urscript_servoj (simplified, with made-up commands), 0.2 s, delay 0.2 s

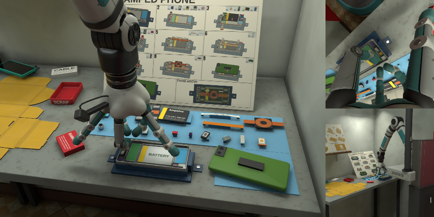R joints -2 29 120 1 31 -12, 511 18 47, 1 0 -100, 97 23 1, 18, tips 0 -17 132, 110 -36 132, 10 14 132, -9 14 132, -108 -35 133. Torso joints 689. Base. Camera 81 -281 485, 74 37 -57, 42 -91 -4
servoj([-0.0358, 0.5025, 2.0894, 0.0091, 0.5427, -0.2073])
rq_move(227)
set_thumb([0.000, -0.017, 0.132])
set_index([0.110, -0.036, 0.132])
set_middle([0.010, 0.014, 0.132])
set_ring([-0.009, 0.014, 0.132])
set_little([-0.108, -0.035, 0.133])
set_torso([0.689])
set_base([0.000, 0.000, 0.0000])

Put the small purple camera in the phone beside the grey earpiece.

servoj([0.0604, 0.5893, 1.9387, 0.0093, 0.6070, -0.3029])
rq_move(237)
set_thumb([0.000, -0.013, 0.129])
set_index([0.111, -0.036, 0.131])
set_middle([0.007, 0.010, 0.130])
set_ring([-0.007, 0.010, 0.130])
set_little([-0.111, -0.036, 0.131])
